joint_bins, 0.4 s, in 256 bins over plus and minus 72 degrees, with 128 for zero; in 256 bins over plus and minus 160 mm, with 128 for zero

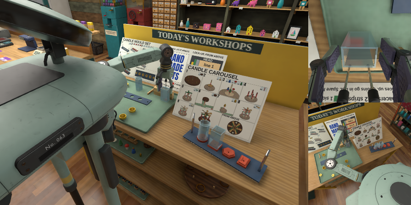R joints -43 102 80 89 77 100 137, 766 -27 85, 0 0 -100, 9 100 0, 68. Torso joints 619. Base. Camera -120 -442 652, 72 40 -56, 48 -88 -2

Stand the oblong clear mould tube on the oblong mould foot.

128 128 128 128 128 128 128 83 128 128 128 128
